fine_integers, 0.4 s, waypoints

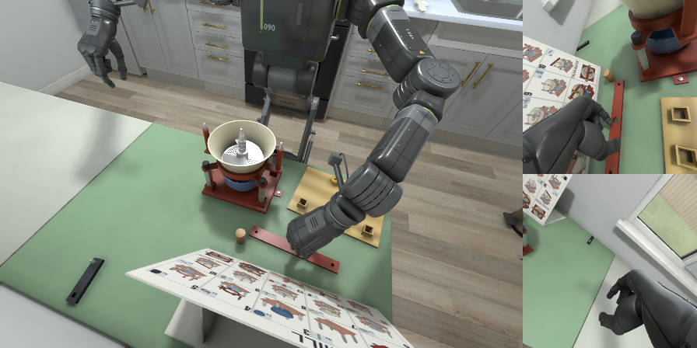R 414 -373 231, 0 0 -100, 100 -1 0, 16, tips 15 25 124, 15 69 125, 7 44 74, -10 40 66, -21 39 60. L 607 231 45, -9 15 -98, -49 86 17, 15, tips 15 -25 124, 15 -68 125, 7 -43 74, -10 -40 66, -21 -39 60. Base. Camera 866 191 562, -62 -19 -76, -32 95 3
41354,-37348,23078,-22328,-22096,-58,1597,1539,2513,12435,1530,6868,12548,652,4352,7400,-999,3986,6593,-2119,3871,5984,60696,23063,4461,7907,-29829,-2609,1534,1507,-2525,12435,1506,-6798,12499,667,-4319,7393,-1029,-4031,6612,-2115,-3905,5951,0,0,0

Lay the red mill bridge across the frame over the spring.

41356,-37365,23063,-22333,-22101,-70,1609,1525,2526,12434,1570,6850,12530,646,4371,7352,-1004,3985,6578,-2091,3864,5990,60687,23053,4480,7905,-29820,-2627,3078,1407,-1025,12635,1408,-8407,12699,654,-4318,7473,-1018,-4039,6640,-2084,-3907,5953,6,-1,0
